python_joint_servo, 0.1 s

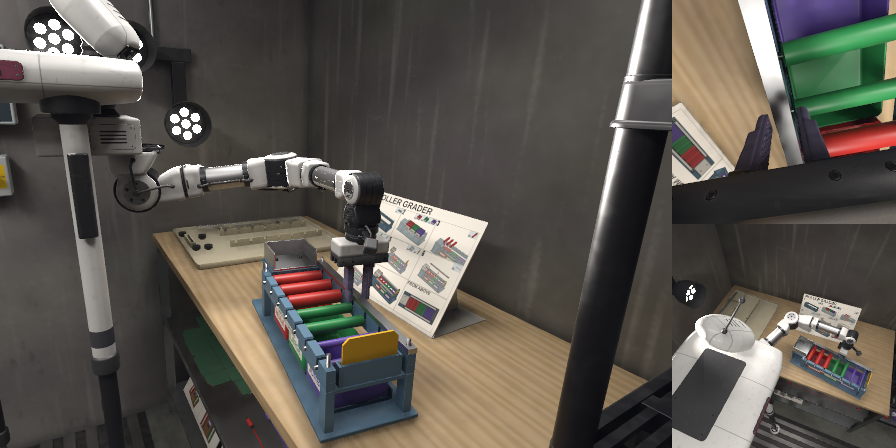R joints 15 98 90 79 82 92 5, 581 -487 138, -1 0 -100, -99 16 1, 28. Torso joints 638. Base. Camera 96 -1164 516, 51 82 -27, 85 -52 4
arm.servo_j([0.262, 1.706, 1.569, 1.384, 1.430, 1.600, 0.086])
arm.gripper.move(0.028)
torso.move(0.638)
base.move(0.000, 0.000, 0.000)

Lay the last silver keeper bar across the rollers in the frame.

arm.servo_j([0.260, 1.709, 1.567, 1.385, 1.427, 1.603, 0.087])
arm.gripper.move(0.033)
